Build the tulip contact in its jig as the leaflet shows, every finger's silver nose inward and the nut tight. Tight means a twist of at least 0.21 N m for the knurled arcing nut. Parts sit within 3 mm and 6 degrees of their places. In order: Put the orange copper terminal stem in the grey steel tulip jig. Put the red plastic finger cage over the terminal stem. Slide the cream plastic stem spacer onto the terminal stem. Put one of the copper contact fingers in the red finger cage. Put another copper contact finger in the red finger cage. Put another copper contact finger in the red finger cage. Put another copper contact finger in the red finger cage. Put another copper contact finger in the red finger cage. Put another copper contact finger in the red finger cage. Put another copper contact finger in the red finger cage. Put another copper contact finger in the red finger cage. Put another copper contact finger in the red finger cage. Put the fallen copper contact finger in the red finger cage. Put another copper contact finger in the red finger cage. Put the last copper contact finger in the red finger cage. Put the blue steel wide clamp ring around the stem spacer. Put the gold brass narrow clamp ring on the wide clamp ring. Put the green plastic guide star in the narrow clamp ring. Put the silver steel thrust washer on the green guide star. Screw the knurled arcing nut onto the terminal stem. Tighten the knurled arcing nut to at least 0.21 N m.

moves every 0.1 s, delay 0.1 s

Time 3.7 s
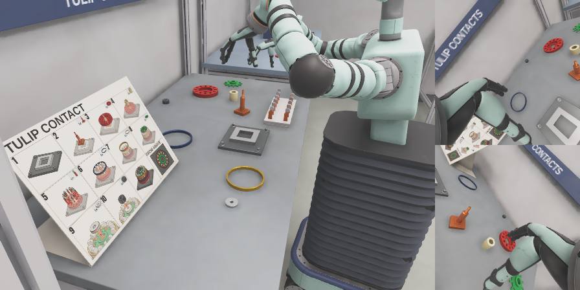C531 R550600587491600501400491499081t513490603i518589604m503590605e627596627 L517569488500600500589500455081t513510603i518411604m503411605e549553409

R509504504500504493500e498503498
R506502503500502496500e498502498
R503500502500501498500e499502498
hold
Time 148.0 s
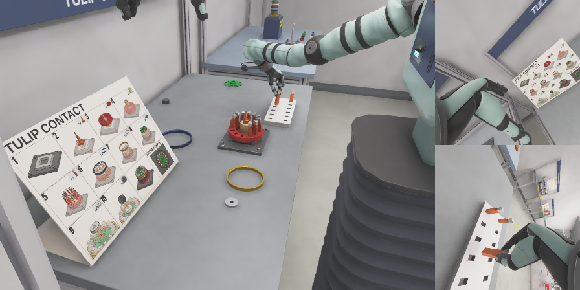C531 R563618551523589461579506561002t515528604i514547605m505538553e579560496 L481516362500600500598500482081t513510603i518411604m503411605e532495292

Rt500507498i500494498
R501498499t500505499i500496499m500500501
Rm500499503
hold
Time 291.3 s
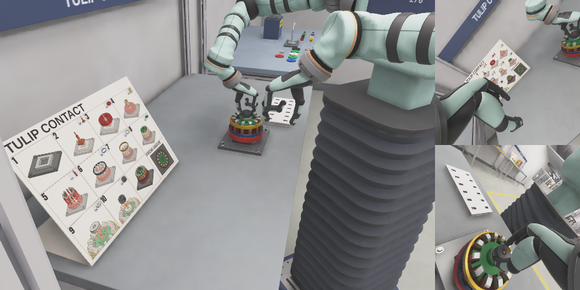C531 R525612492500600501598500481015t514520605i514557605m506538553e530535551 L531572398500600500594500467025t513487604i513434606m505464562e605519338

R502499500500554500500
R501499500499554500500
R502499500499554501500e521480527
R502499501500554501500
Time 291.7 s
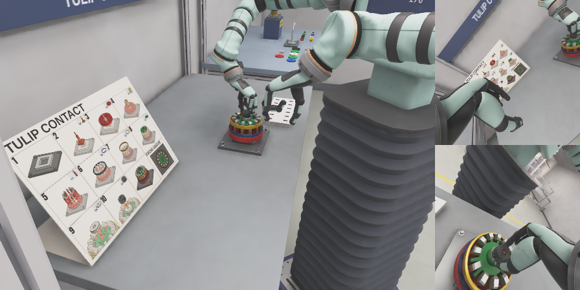C531 R525612492500600501552501414015t514520605i514557605m506538553e539529564 L532572398500600500594500467025t513487604i513434606m505464562e605519338

R502498500499541501500
R502498500499519501500
hold
hold
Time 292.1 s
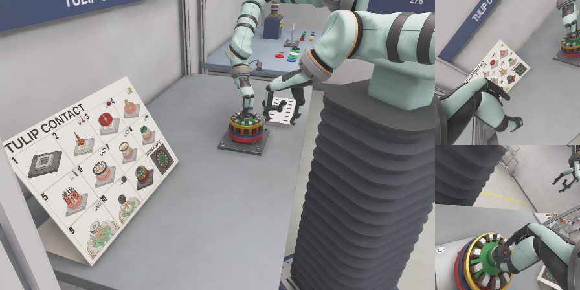C531 R525612493501600501516501401015t513520604i513557605m506538553e543525567 L532572398500600500594500467025t513487604i513434606m505464562e605519338

hold
hold
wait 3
R503498500500499500500t501505499i500495499
R503498500500494500500t501500500i500500501
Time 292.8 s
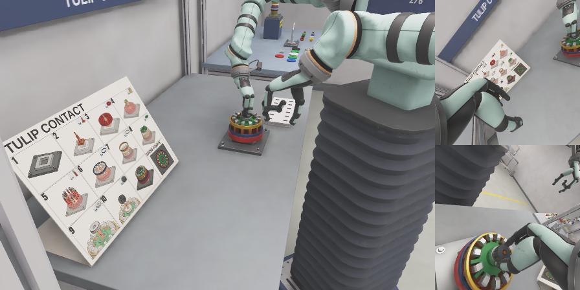C531 R525612493500600501517501401015t513520604i513557605m506538553e543525567 L531572398500600500594500467025t513487604i513434606m505464562e605519338

R502499500500475500500t500499500i500501500
R502499500500455500500t500498500i500501500
R501498499500446500500t500497500i501502499
R500498499500445500500t500497500i501503500
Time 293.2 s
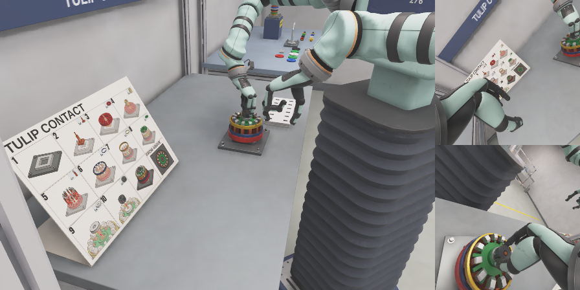C531 R525612493500600500560501420017t513518605i513559606m506538553e538531562 L532572398500600499594500467025t513487604i513434606m505464562e605519338

R501499499500445499500t500496500i501504500e476514467
R501499499501444500500t500497500i500503500m500499502
R501498499501444501500t500499500i499502500m500499505
R501498500501445500500
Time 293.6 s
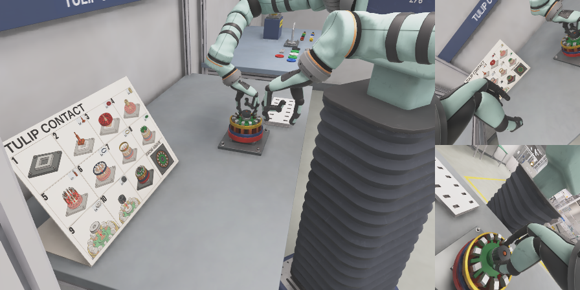C531 R525613493500600499600500492023t513515605i514563605m506537554e529537548 L531572398500600500594500467025t513487604i513434606m505464562e605519338

R501498500501445500500m500500505
R501498500501444501500m500500505
R501499500501444501500
R501499500501444501500m500500503
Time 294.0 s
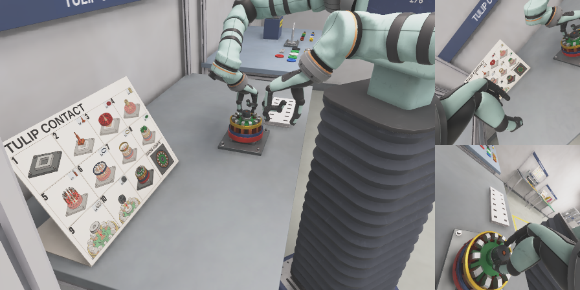C531 R525612493501600499572500570022t513515605i513563605m506536560e524539537 L532572398500600500594500467025t513487604i513434606m505464562e605519338

R501498500500444501500
R500498499500445501500
R501499500500445501500
R501499500500445500500
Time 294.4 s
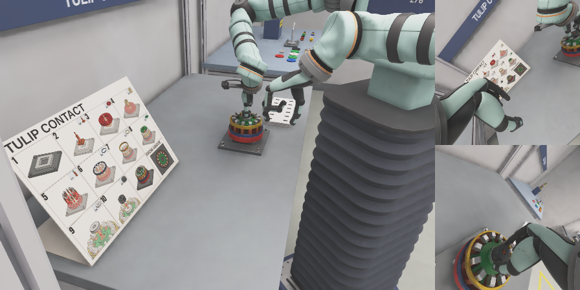C531 R525612492501600499495501600022t513515605i513563605m506536562e524541536 L532572398500600500594500467025t513487604i513434606m505464562e605519338

R501499500500445500500
R501499500500449501500
R502499501500469502500
Re508507510
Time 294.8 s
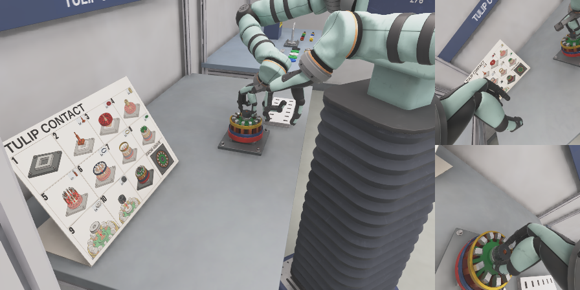C531 R525612493501600501427500568022t513515605i513563605m506536562e531547546 L532572398500600500594500467025t513487604i513434606m505464562e605519338

R500499500499498500500
R500498499
hold
R501499500500501501500t500503500i500497500
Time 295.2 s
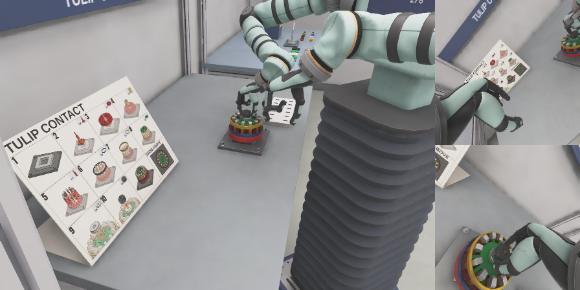C531 R525612492501600500424501565022t513515605i513563605m506536562e532548547 L531572398500600500594500467025t513487604i513434606m505464562e605519338

R501499500500502501500t500505500i500495500
R501499500500502500500i500495500
R501499500500502500500t500505500i500494500
R501498499500503500500t500504500i500499500
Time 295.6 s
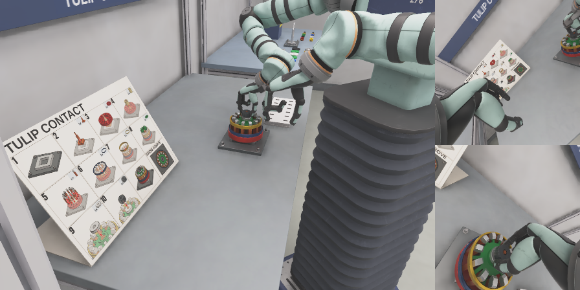C531 R525612492500600500425500566016t513519605i513560606m506536562e531548546 L532572398500600500594500467025t513487604i513434606m505464562e605519338

R501498499500503500500t500504500
R502499500500503500500t500503499i501495499
R502499500500503500500t501507498i501490497m500500498
R501499500500506500500t501509498i501487497m500500497
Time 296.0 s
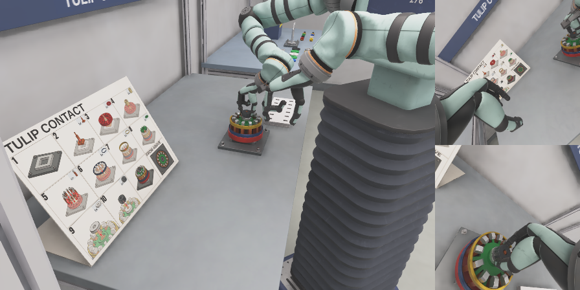C531 R525612492500600500428500570015t513521605i513559606m506536562e530548545 L532572398500600500594500467025t513487604i513434606m505464562e605519338

R501499500500525500500t501509498
R502498500500545500500m500500497
R502498500500554500500m500500497
R502498499501556500500
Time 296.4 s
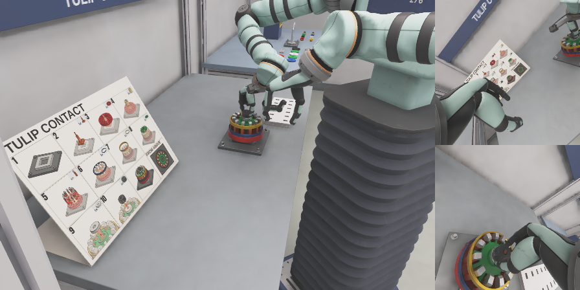C531 R525613493500600499468501595014t513521604i513558605m506537559e524543537 L531572398500600499594500467025t513487604i513434606m505464562e605519338

R502498499501556500500m500500497
R502498500500556500500
R502498500499556500500
R502498500499556500500t500509498m500500498
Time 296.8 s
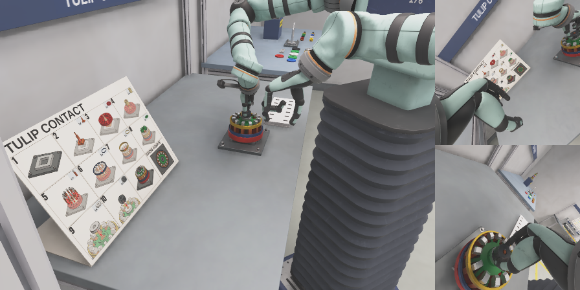C531 R525613493499600500551500586014t514521604i513558605m506537555e523538536 L531572398500600500594500467025t513487604i513434606m505464562e605519338

R502499499500556500500
R502499499500555500500
R502498499499555500500m500501499
R502498499499555500500
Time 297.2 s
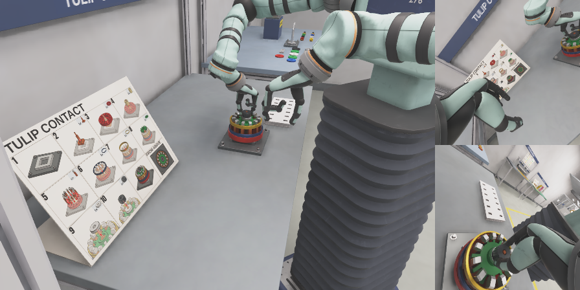C531 R525613492499600501599500517014t514520605i513557605m506537554e528537547 L531572398500600500594500467025t513487604i513434606m505464562e605519338

R502499499500555500500
R502499499500555500500
R501498499499554501500i501492498
R501499499499554501500
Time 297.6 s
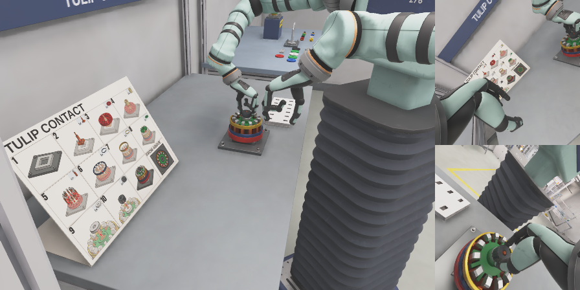C531 R525613492500600502578501437015t513519605i513556605m506538553e537532561 L532572398500600500594500467025t513487604i513434606m505464562e605519338

R501499499499555501500
R501499499500551501500
R502498499499531500500
R502498499498510500500
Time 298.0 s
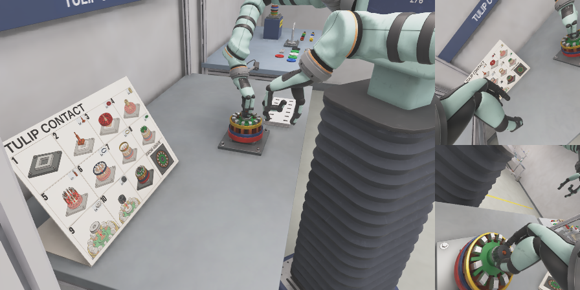C531 R525613492501600502512502401015t513520605i513557605m506538553e544525568 L532572398500600500594500467025t513487604i513434606m505464562e605519338

hold
hold
R502498499500499501500t501508498i500494498
R502499499501494501500t500503500i500498500
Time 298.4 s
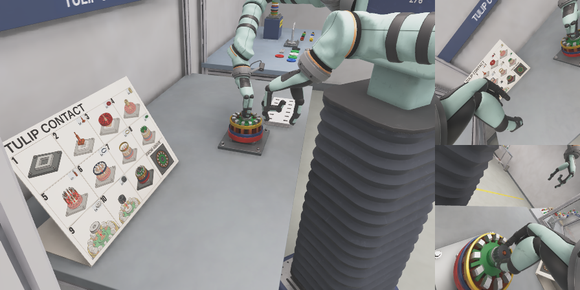C531 R525613492501600500508500400015t512520605i513556605m506538553e544525568 L531572398500600500594500467025t513487604i513434606m505464562e605519338

R502499499501474500500t500499500i500501500
R502499499500454500500t500499500i501501500
R501498499499445499500t500498500i501502500
R500498499500443499500t499498500i500503500e476518471
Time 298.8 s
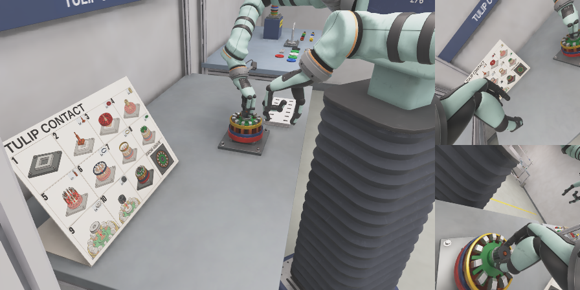C531 R525613492500600501553501415018t513517605i513558605m506538553e539532563 L532572398500600500594500467025t513487604i513434606m505464562e605519338

R501498499500442500500t499496500i500505500m500500501
R501498499500442500500m500499505
R502498500501443500500t500499500i500503500m500498506
R502498500501443501500m500499506
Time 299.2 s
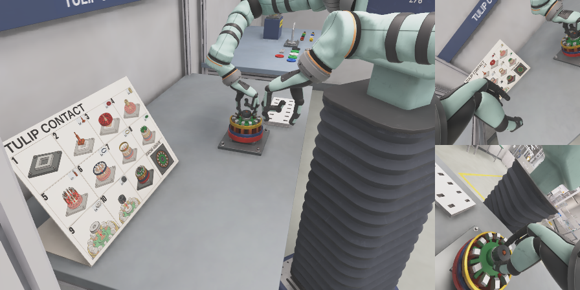C531 R525613492500600499599500486023t512514605i513562605m506537556e529538549 L531572398500600500594500467025t513487604i513434606m505464562e605519338

R501498500501442501500m500500505
R500498500501442501500
R500499500501443500500
R500499500501443500500
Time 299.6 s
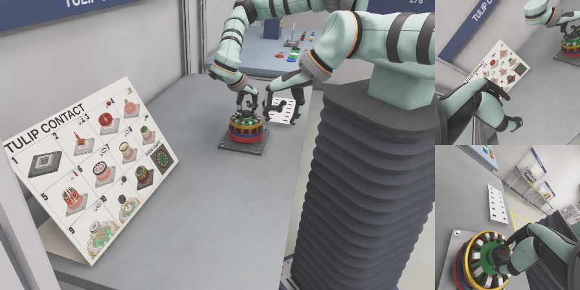C531 R525613492500600499575501567023t512515605i513563605m506536562e524540538 L532572398500600500594500467025t513487604i513434606m505464562e605519338

R500498500501442501500
R501498500500443501500
R501499500500443501500
R501499500500443501500
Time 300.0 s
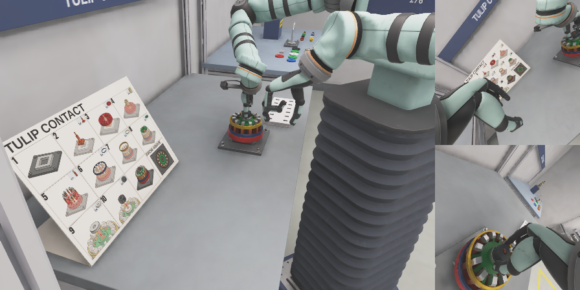C531 R525613492501600499497501600023t512515605i513563605m506536562e524542536 L532572398500600500594500467025t513487604i513434606m505464562e605519338

R501499500500443500500
R501499500500447500500
R501498501500468501500
R501498501500489502500
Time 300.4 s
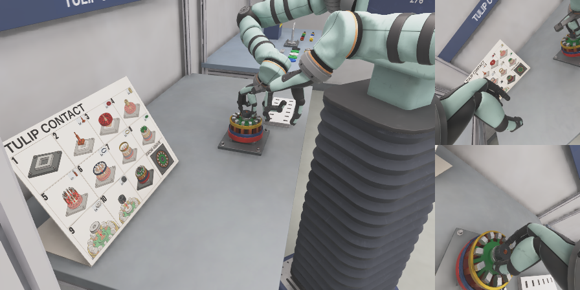C531 R525613492502600501427501568023t512515605i513563605m506536562e532549546 L532572398500600500594500467025t513487604i513434606m505464562e605519338

hold
hold
hold
hold
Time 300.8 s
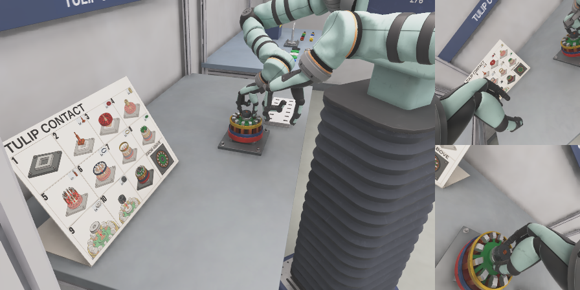C531 R525613492500600501424500565023t512515605i513563605m506536562e532549547 L531572398500600500594500467025t513487604i513434606m505464562e605519338

R501498501500501500500t500506500i499495500
R501498501500502500500
R501499500500503500500t500506500i500495500
R501499499500503500500t500506500i500495500
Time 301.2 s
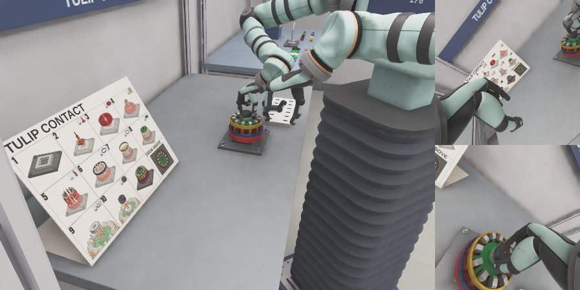C531 R525612493500600500425500566017t513519605i512560605m506536562e532549546 L532572398500600500594500467025t513487604i513434606m505464562e605519338

R501499499500503500500t500501500i500498500
R501499500500503500500t501505499i501494499
R501498500500502500500t501509497i501490497m500500498
R501498500500506500500t502511497i502489497m500500497
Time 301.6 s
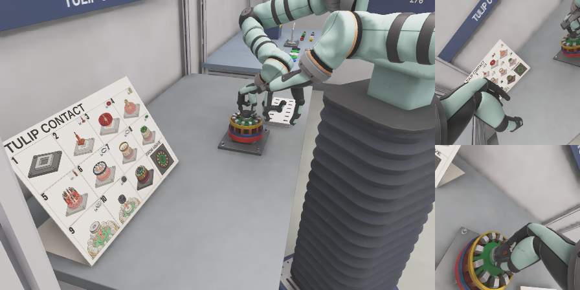C531 R525613492501600500428500570015t512521605i512559606m506536562e531548545 L532572398500600500594500467025t513487604i513434606m505464562e605519338

R501499500499525500500t501511497i501488497
R502499500500545500500m500500497
R501498500501554500500i501489498m500500497
R501498500501556500500
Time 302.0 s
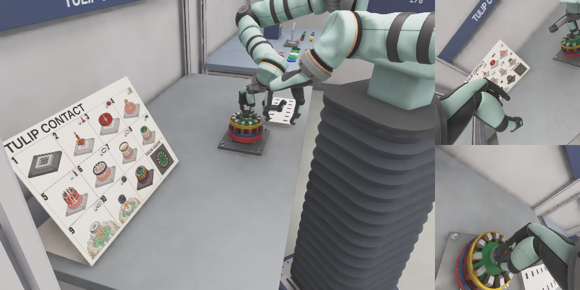C531 R525613492500600500468501595013t512522604i512558605m506536558e525543537 L532572398500600500594500467025t513487604i513434606m505464562e605519338

R502498500500557500500
R502498500500556500500t502510498m500500497
R502498500500556500500e502498507
R502498500500556500500
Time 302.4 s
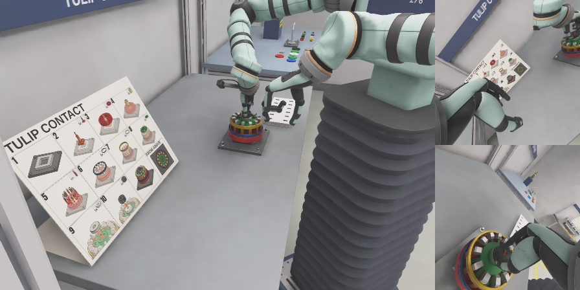C531 R525613492500600500551500586013t513522604i513558606m506537555e523539536 L531572398500600500594500467025t513487604i513434606m505464562e605519338

R502499500500555500500
R502499499500555500500t500511497m500501499
R502498499499555500500
R502499500499555501500
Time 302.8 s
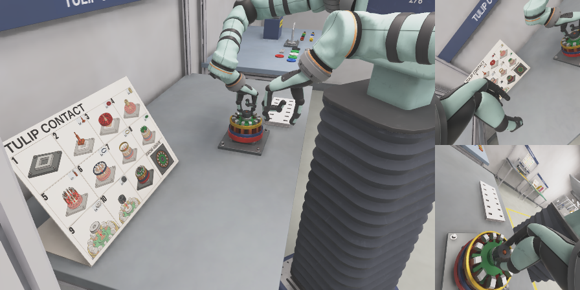C531 R525613492500600501599500517014t513521605i513557605m506537554e528538547 L531572398500600500594500467025t513487604i513434606m505464562e605519338

R502499500500555500500
R502498499499555500500
R502499499499554501500
R502499499500555501500
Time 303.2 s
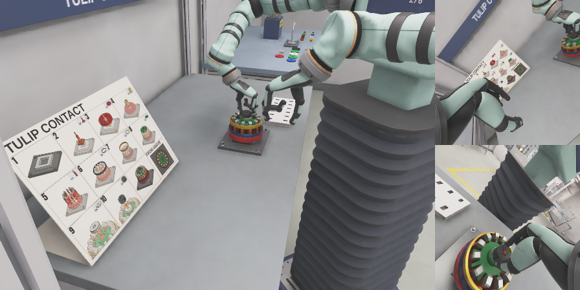C531 R525613492500600501578501437015t512520604i513557605m506537553e538534561 L531572398500600500594500467025t513487604i513434606m505464562e605519338

R501499499500555501500e519480522
R501499499499551501500
R502498499499531501500
R502498499499510500500
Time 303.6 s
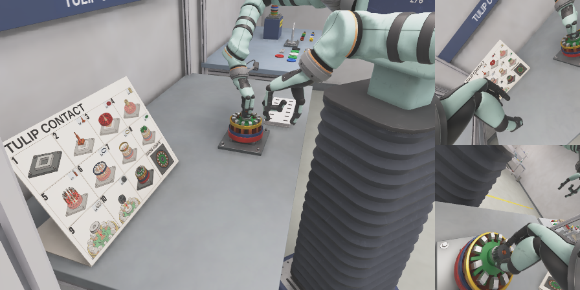C531 R525613492500600501512501401015t512520604i513557605m506537553e544526568 L532572398500600500594500467025t513487604i513434606m505464562e605519338

Rt503512498
hold
Rt502509498i501493498
R502498499500499501500t500503499i500498499
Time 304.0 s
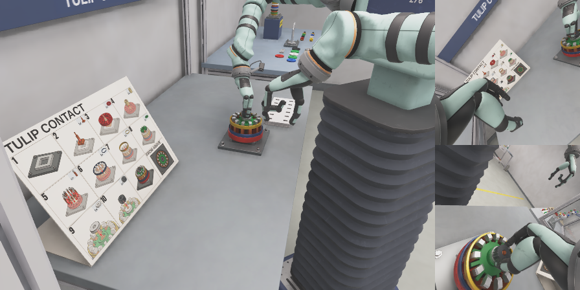C531 R525613492501600501508501400015t513520605i513557605m506537553e544526568 L531572398500600500594500467025t513487604i513434606m505464562e605519338

R502499499500494501500t499500500i500501500
R502499500500474500500t499499500i500502500
R502499500500454500500t499498500i500502500
R501498499500445500500t499498500i500502500
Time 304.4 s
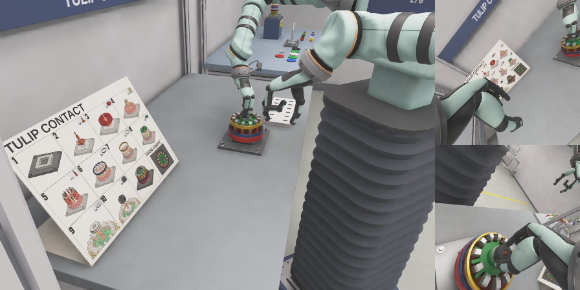C531 R525613493500600501534501406018t512518605i512559605m506537553e542530566 L532572398500600500594500467025t513487604i513434606m505464562e605519338

R501498499500443499500t500496499i500505500m500500501
R501498500500442499500t500497500m500499505e474515466
R501498500501442500500t501498500m500499506
R501498499501443501500t501500500m500499506
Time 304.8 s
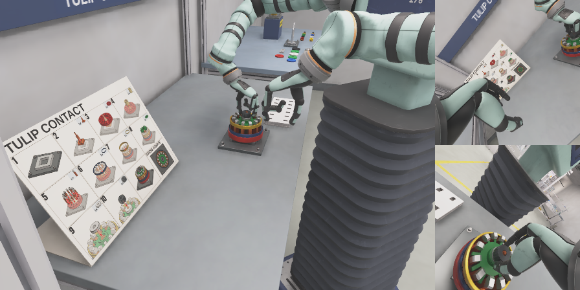C531 R525613492500600499594500465023t512515604i512563605m506537556e532537553 L531573398500600499594500467025t513487604i513434606m505464562e605519338

R501498499501443501500m499500505
R501498500501443500500
R501498501501443500500
R501498500501442501500
